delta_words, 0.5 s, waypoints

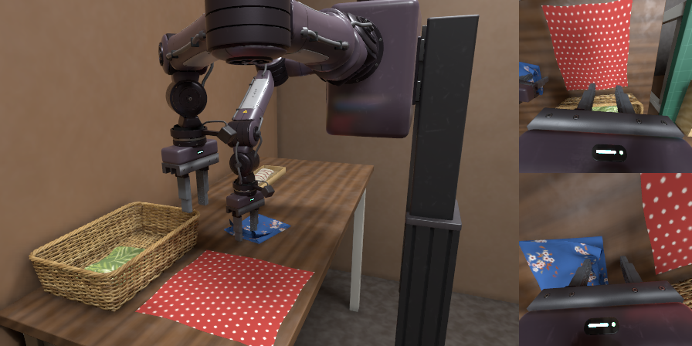R -50 467 971, -1 100 -2, -64 -2 -77, 54. L -137 268 704, 0 100 0, -55 0 -84, 36. Base. Camera 489, -1 29 96, 100 3 0

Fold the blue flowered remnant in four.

R left 19 up 9 near 24 tipaway 1 close 3 L right 0 B500500500
